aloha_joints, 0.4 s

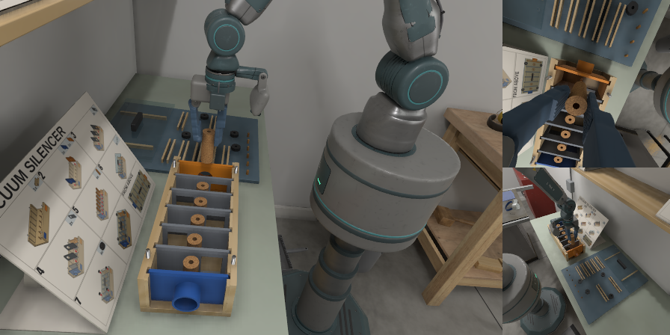R joints -18 26 120 -1 35 -80, 469 142 200, 0 -1 -100, -99 -15 0, 29. Torso joints 320. Base. Camera 353 820 621, 2 -81 -58, -98 -12 14
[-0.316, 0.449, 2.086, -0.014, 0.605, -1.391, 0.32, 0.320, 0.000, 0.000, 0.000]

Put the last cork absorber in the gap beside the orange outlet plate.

[-0.321, 0.486, 2.087, -0.001, 0.561, -1.396, 0.00, 0.320, 0.000, 0.000, 0.000]
